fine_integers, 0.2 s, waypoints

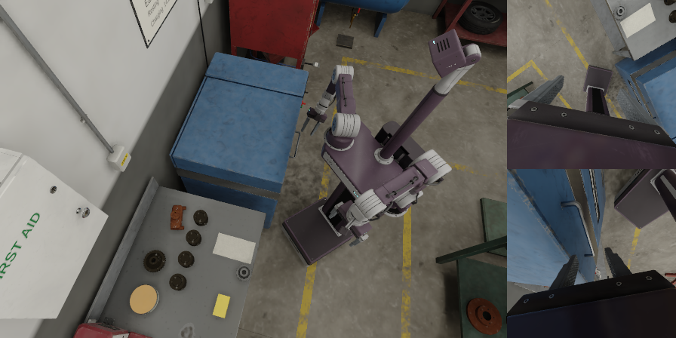R -13 -445 1025, 55 20 -81, -68 68 -28, 55. L 387 186 1488, 0 0 -100, 0 -100 0, 110. Camera 843 255 2526, -25 -38 -89, -86 51 3
-1263,-44529,102511,-10596,22876,-615,5503,38676,18593,148802,-31405,-1,-1,11000

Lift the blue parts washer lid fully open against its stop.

195,-44080,100617,-10550,22584,-513,2403,38673,18594,148799,-31415,-1,13,11000
